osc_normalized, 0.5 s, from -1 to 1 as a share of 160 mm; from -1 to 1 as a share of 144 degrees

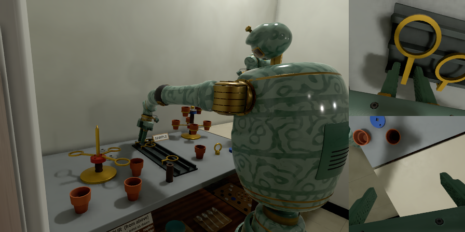R 454 -298 317, 1 0 -100, 100 0 1, 110. L 663 325 39, -2 25 -97, -99 -11 0, 24. Base. Camera -361 701 408, 85 -49 -20, -49 -87 4

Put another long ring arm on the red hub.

[0.000, 0.000, 0.000, 0.000, 0.000, 0.000, -1.00, 0.000, 0.000, 0.008, 0.000, 0.000, 0.000, 1.00, 0.000, 0.000, 0.000]
